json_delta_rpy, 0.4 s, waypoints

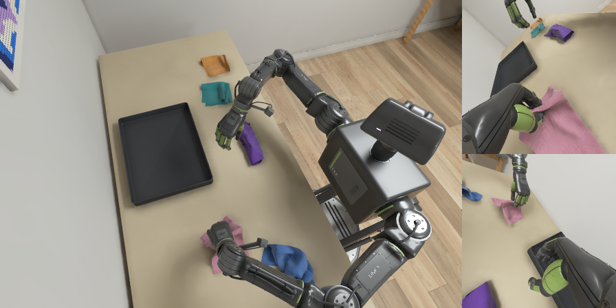R 411 -283 950, -1 0 -100, 87 49 0, 40, tips 15 19 124, 21 74 125, 4 74 125, -12 75 122, -27 77 110. L 548 25 847, 0 -2 -100, 0 100 -2, 0, tips 17 -44 122, 21 -60 125, 4 -59 125, -12 -57 122, -27 -58 110. Base. Camera 618 275 1835, -18 -49 -85, -94 33 0

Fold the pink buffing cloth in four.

{"right": {"position": {"x": -0.1, "y": 0.0, "z": 0.0}, "thumb": {"thumb_x": 0.1, "thumb_y": -0.2, "thumb_z": 0.0}, "index": {"index_x": 0.0, "index_y": 0.1, "index_z": 0.0}, "middle": {"middle_x": 0.0, "middle_y": 0.1, "middle_z": 0.0}, "ring": {"ring_x": 0.0, "ring_y": 0.1, "ring_z": 0.0}, "little": {"little_x": 0.0, "little_y": 0.2, "little_z": 0.0}}, "left": {"position": {"x": -4.1, "y": -0.5, "z": 40.4}, "thumb": {"thumb_x": 0.7, "thumb_y": -11.0, "thumb_z": -4.4}, "index": {"index_x": -0.8, "index_y": 10.5, "index_z": -3.7}, "middle": {"middle_x": -0.1, "middle_y": 2.3, "middle_z": -1.2}, "ring": {"ring_x": 0.0, "ring_y": 1.4, "ring_z": -0.2}, "little": {"little_x": 0.0, "little_y": 1.0, "little_z": 0.0}}, "base": {"forward": 0.1, "left": 0.0, "turn_left": 0.0}}
